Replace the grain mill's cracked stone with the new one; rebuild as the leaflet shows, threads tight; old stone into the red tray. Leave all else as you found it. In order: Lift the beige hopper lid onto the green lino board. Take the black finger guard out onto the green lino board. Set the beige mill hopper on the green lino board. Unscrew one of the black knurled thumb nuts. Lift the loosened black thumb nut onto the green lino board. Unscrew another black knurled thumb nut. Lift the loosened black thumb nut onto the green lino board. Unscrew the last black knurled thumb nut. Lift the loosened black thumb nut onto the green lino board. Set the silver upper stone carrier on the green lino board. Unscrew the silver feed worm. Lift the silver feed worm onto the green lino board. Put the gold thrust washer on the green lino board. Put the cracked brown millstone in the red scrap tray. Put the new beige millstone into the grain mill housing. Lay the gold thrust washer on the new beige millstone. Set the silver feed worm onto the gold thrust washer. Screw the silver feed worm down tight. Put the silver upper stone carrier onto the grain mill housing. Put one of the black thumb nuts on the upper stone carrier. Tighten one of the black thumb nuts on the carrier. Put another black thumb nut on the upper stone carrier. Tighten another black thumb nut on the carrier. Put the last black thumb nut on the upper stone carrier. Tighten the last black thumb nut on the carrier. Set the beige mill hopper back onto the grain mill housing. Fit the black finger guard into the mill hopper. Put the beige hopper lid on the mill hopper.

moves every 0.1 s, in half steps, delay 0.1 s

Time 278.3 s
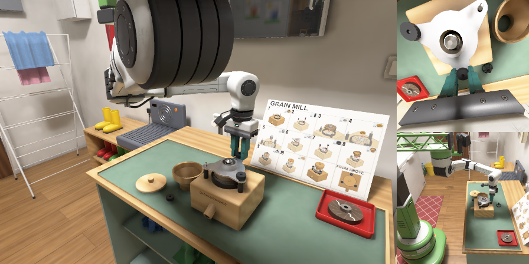C522 R530588410500600500445500584026e445521395

R500500497500620500500
R500500497500620500500e532476523
R500500497500620500500
R500500497500620500500
R500500497500604500500
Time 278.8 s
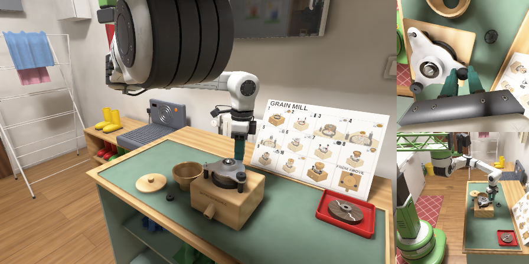C522 R530588411500600500549500587026e446513398

R500500497500586500500e536494518
R500500497500576500500
R500500497500574500500
R500500497500574500500e532514513
R500500497500576500500e532530509
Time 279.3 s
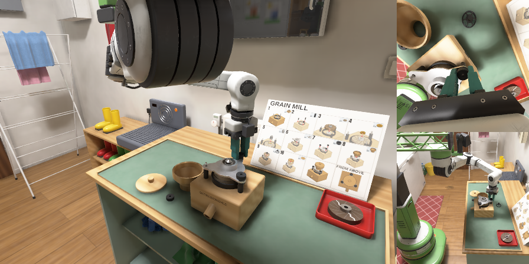C522 R530588411500600500595500533026e446509399

R500500497500576500500
R500500497500572500500
R500500497500556500500
R498500497500480500500
hold
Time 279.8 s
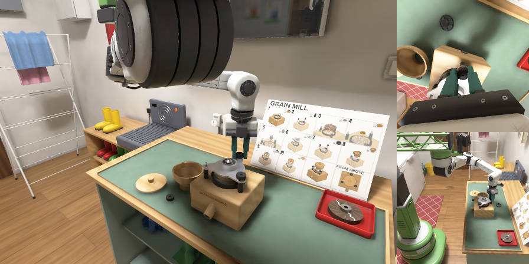C522 R530588411500600500600500492025e446510398

hold
hold
hold
R498500497500498500515
hold
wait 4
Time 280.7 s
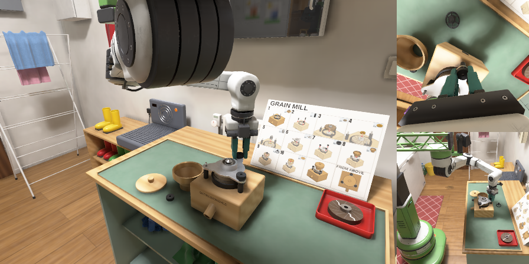C522 R530588410500600500600500502025e446511398

R499500498
hold
R499488498
R499462498e527502512
R486444495502492499500e510510503
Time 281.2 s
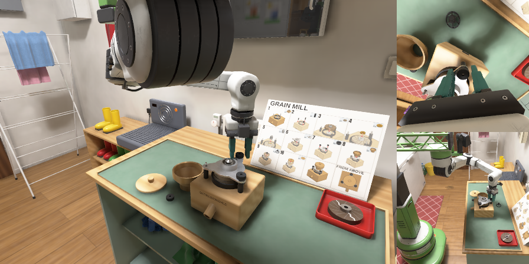C522 R530586410499600500600501502040e446510398

R454452492502474499500e483514488
R424472489500448500500
R409492488499416498500
R405510486499396498500
R402520486500388500500e452542449
